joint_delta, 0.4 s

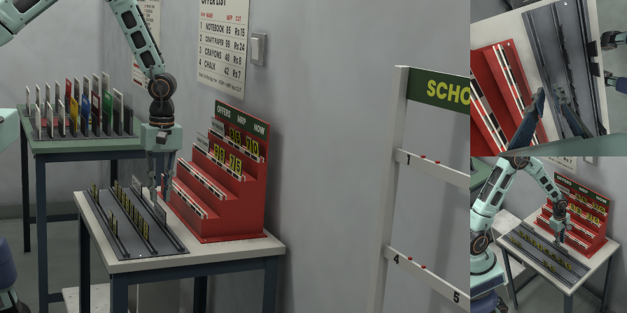R joints -20 44 -13 112 20 27 -114, 476 70 74, 0 -1 -100, -96 -29 0, 21. Torso joints 433. Base. Camera 509 -1495 572, 10 97 -24, 99 -9 5

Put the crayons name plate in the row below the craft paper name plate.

R503506504497501497499500
